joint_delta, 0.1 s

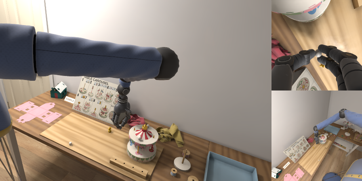R joints 85 29 -115 93 -63 -6 -12, 759 -142 881, 0 0 -100, -97 25 0, 4, tips 0 -14 176, 15 12 178, -15 12 178. Torso joints 897. Base. Camera 17 -803 1645, 71 54 -45, 65 -76 10

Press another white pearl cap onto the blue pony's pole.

R537539506533473524467496t500506498i500495498m500496498 B500500500
